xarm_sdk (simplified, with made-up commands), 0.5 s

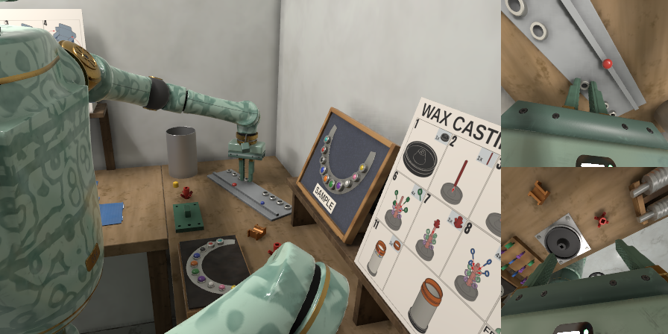R 456 -341 962, 0 0 -100, -8 -100 0, 110. L 424 600 849, -1 -1 -100, -96 28 0, 17. Base. Camera 417 -593 1394, 2 92 -39, 100 -1 1
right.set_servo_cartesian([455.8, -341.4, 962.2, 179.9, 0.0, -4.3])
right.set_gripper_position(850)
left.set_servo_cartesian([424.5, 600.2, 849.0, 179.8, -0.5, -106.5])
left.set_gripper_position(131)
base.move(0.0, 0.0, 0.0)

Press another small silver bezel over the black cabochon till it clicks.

right.set_servo_cartesian([455.9, -341.6, 962.1, 179.9, 0.0, -4.3])
left.set_servo_cartesian([424.1, 600.1, 870.0, 179.8, -0.5, -106.5])
left.set_gripper_position(0)
base.move(0.1, 0.1, 0.0)
